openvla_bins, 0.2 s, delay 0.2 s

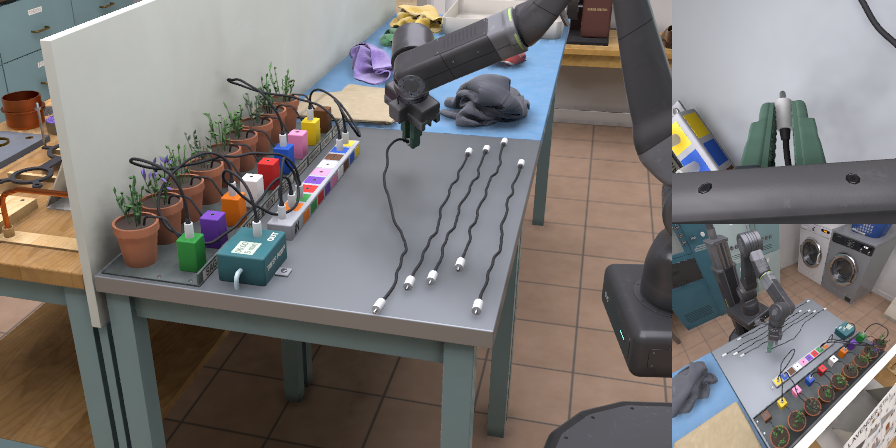R 150 -171 1654, 6 64 77, 61 59 -53, 12. Base. Camera 640, -3 -90 -43

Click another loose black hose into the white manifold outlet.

115 127 121 118 134 153 0 128 128 128
